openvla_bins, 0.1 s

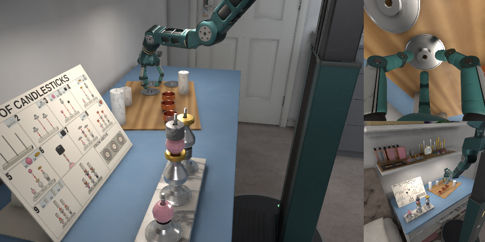R -148 -171 1402, -1 89 45, 52 39 -76, 45, tips 0 -30 152, 27 15 152, -27 15 152. Base. Camera 1285, 1 -89 -45

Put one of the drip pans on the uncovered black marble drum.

128 131 130 128 127 130 65 128 131 127 126 126 127 132 126 127 128 128 128
